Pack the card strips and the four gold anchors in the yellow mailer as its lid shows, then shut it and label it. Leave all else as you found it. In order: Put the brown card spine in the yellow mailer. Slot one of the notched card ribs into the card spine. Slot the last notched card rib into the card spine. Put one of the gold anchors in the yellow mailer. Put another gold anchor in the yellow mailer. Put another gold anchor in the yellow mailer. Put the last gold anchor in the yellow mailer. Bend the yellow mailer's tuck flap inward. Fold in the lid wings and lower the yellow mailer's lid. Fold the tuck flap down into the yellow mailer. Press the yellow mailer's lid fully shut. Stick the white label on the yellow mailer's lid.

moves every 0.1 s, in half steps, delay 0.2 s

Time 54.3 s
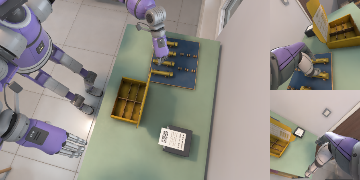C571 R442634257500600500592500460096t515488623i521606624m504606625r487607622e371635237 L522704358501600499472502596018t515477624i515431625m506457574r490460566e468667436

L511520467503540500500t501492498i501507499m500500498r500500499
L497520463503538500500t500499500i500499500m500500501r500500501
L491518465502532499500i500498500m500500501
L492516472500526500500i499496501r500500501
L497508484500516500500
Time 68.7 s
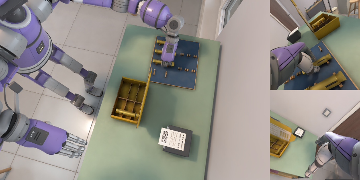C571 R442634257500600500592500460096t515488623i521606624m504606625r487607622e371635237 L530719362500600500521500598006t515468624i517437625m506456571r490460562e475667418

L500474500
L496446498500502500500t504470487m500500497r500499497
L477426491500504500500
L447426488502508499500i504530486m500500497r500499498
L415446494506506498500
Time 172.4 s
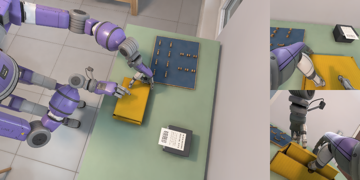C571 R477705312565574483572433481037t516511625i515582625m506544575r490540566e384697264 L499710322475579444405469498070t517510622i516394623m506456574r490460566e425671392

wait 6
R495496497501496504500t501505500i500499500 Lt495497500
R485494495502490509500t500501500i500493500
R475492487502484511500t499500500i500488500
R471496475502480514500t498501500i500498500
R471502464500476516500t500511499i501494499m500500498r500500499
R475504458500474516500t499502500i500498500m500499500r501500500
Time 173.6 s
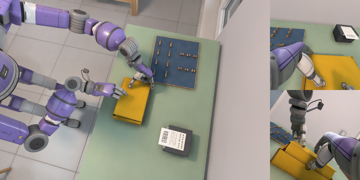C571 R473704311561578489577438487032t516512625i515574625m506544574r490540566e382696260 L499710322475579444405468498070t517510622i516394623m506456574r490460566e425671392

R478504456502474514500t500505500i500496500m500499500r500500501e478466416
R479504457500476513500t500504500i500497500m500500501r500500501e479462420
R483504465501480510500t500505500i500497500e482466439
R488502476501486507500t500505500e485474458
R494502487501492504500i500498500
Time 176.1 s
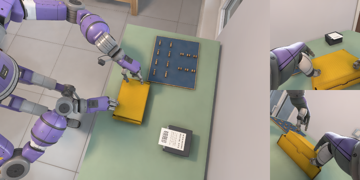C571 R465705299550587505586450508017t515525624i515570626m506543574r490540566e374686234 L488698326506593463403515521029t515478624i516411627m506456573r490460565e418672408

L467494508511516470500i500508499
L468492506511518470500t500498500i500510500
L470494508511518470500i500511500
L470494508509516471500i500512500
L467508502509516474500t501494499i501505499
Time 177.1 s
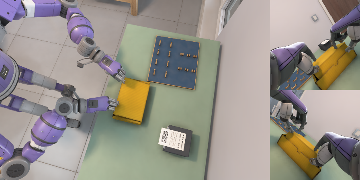C571 R465705299550587505586450508017t515525624i515570626m506543574r490540566e374686234 L473702327541587472428550549010t515469623i516432625m506456573r490460565e404678421

hold
hold
hold
R499508498500498500500 L496506501500498500500
R495516497500496500500 L493514501500496500500
R495520497 L490520501
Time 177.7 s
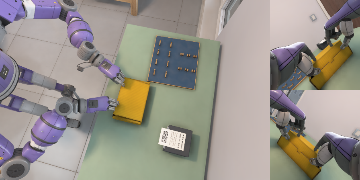C571 R465705299550587505586450508017t515525624i515570626m506543574r490540566e374686234 L472705326541587472429550549017t515475624i515431625m506456574r490460566e403681420

R495522497 L493522501i500501500
R496526498i500496499 L496526501
R497532497i501494499 L498532501i501506500e496504501
R497536497i501491499 L498536501i502508500
R499540496i502488499 L500540503i502511500
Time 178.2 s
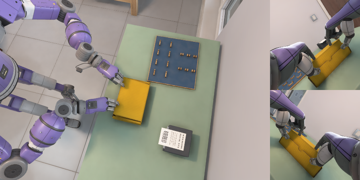C571 R464708299551586506585448510021t515525624i514577626m506543574r490540566e372687234 L470707326543585471429552547020t515476624i514424625m506456574r490460566e400683419

Ri502484499 L501542502i503514499
R502538496i502481499 Li503517499
R505538496i503478498 L503540500i503520498
R505538496i503476498 L503540500i504522498
R505540496i504473497 L503542500i504524497
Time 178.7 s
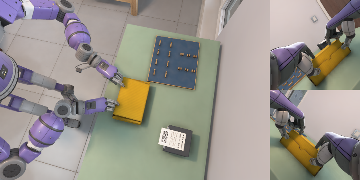C571 R463709299554584506584446510023t515524624i513582626m506543574r490540566e370688234 L470708326545584470430554547023t515476624i513420626m506456574r490460566e399684420

Ri504472496 Li504526496
R502542496i504470495 L503544500i504528496
R502544496i504468494 Li505530495
Ri505466494 L503546500i505531494
R503546495i505464493 L503548500i505533493
R502548496 L501550502i505534492
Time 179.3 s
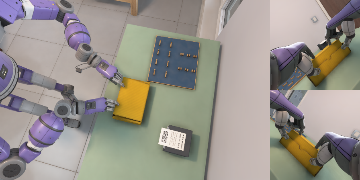C571 R463709299555583507583445510022t515524624i513580626m506543574r490540566e369689234 L470708326546583470431555547022t515476624i514421626m506456574r490460566e398684420

Ri505465492 Li505536492
R500550494i506465491
Ri506464491
Ri505464490 Li506536491
Ri505464490
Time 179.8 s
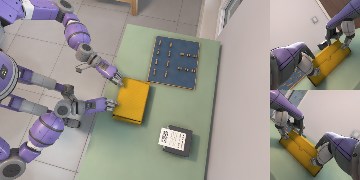C571 R463708298555583507582444510022t515524624i514578626m506543574r490540566e369689234 L470708326547583469431556546022t515476624i513422626m506456574r490460566e398685420

Ri505463489 Li506536490
Li506537490
hold
Ri506463489
Li503537489
R498552494 L496554495
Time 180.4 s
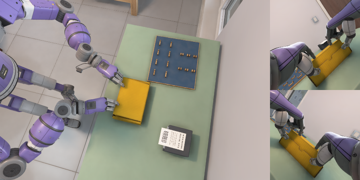C571 R463708299555583507582444510021t515524624i513577626m506543574r490540566e369689234 L470708327547583469431556546022t515476624i517422626m506456574r490460566e398685420

R498554494i506463488
R496556495 L495556497i502537488
L495558497
R496558495 L495560497
R498558494i507462489 Li503538488
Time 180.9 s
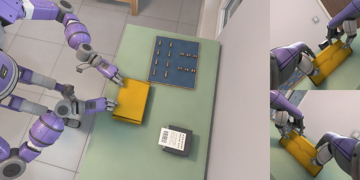C571 R463708299556583507582444510021t515524624i513578625m506543574r490540566e369689234 L470708327547583469431556545022t515476624i517422626m506456574r490460566e397685420

L494560500
R498558494
hold
hold
hold
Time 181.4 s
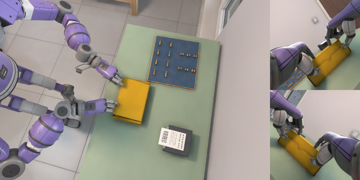C571 R463709297556582506582443509022t515524624i519579626m506543574r490540566e368689234 L470708326547582469432557546022t515476624i513422625m506456574r490460566e397685420

hold
hold
hold
L500560503
hold
R497560505
L498560504
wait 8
Ri500460488
L498562504
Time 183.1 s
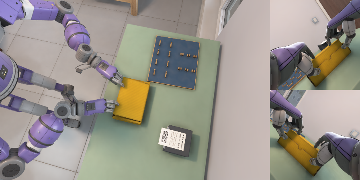C571 R463709297557582506582443508022t515524624i519580626m506543574r490540566e368689234 L470709326548582469432557546022t515476624i513421625m506456574r490460566e397685420

hold
hold
hold
hold
hold
hold
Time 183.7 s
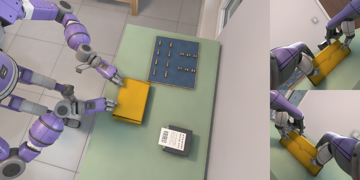C571 R463709299556582507582443510022t515525624i513580625m506543574r490540566e368689234 L469709326548582469432557546023t515476624i513420625m506456574r490460566e397686420

hold
hold
hold
hold
hold
hold
L501562504
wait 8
Ri507460489
hold
hold
hold
hold
hold
hold
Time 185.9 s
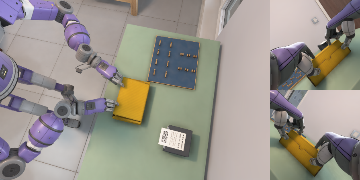C571 R463709298556582507582443509022t515524624i514580625m506543574r490540566e368689234 L470709326548582468432557546023t515476624i513420625m506456574r490460566e397686420

hold
R499560498
hold
hold
R500560497
R499562498
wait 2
L500562503
hold
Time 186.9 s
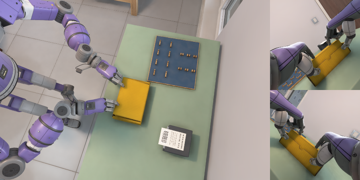C571 R462709298557582507582443509023t515524624i514581625m506543574r490540566e368690234 L469709326548582468432557546023t515476624i513420625m506456574r490460566e397686420

hold
Ri505459489 Li507540489
hold
hold
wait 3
L497562497
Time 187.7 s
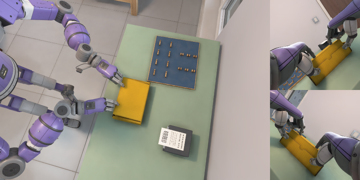C571 R462709299557582507582443510023t515524624i513581625m506543574r490540566e368690234 L470709327548582469431557545023t515476624i517420626m506456574r490460566e396686420

R500560494
hold
hold
hold
hold
hold
R500562494
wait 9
R500560494
hold
hold
hold
hold
hold
hold
Li502540489
hold
hold
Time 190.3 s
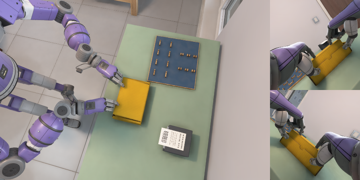C571 R462710299557582507582443510023t515524624i513581625m506543574r490540566e368690234 L470709327548582469431557545023t515476624i517420626m506456574r490460566e396686420

hold
hold
hold
hold
hold
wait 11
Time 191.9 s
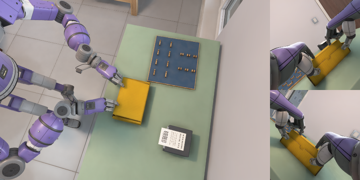C571 R462710299557582507582443510023t515524624i513581625m506543574r490540566e368690234 L469709326548582468432557546023t515476624i513420625m506456574r490460566e396686420

R502560496
L501562504
R500562494
hold
hold
L501562504
hold
hold
Li507541489
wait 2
L500562500
hold
R502562496
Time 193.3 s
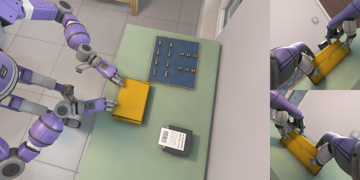C571 R462710299557582507581443510023t515524624i513582625m506543574r490540566e367690234 L470709327548582469432557546023t515476624i515419625m506456574r490460566e396686420

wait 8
R500562494
hold
hold
Li504541489
hold
L501562502
hold
hold
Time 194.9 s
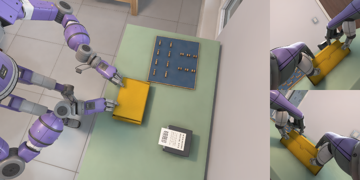C571 R462710299557582507581443510023t515524624i513582625m506543574r490540566e367690234 L469709326548582468432557546023t515476624i513419625m506456574r490460566e396686420

hold
hold
L500544503
Ri505471490 Li505528490
hold
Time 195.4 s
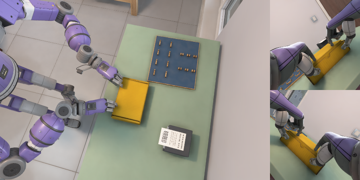C571 R462712298555583507583445510017t515524624i515570625m506543574r490540566e367690235 L469712326546583469431555547017t515476624i515431625m506456574r490460566e396686420

Ri505471491 Li505528491
Ri505472491
Li504527491
Ri503472491 Li504527491
Ri503472492 Li504527492
R498546501i502473492
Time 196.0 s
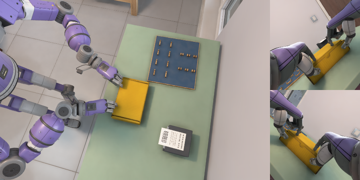C571 R462712298554584506583445509017t515525624i517570625m506543574r490540566e368690234 L469712326546584470431555547017t515476624i514431625m506456574r490460566e396686420

hold
R498546504i501473492
Li504527492
hold
hold
hold
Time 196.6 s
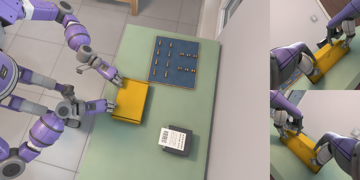C571 R462712298555584506583445509017t515525624i517570626m506543574r490540566e367690235 L469712327546584470431555547017t515476624i514431625m506456574r490460566e396686420

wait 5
Ri502474491
hold
Li505526491
hold
hold
R499548498 L498546501i504526491
R497550500 L497550500
R497552500 L496554501
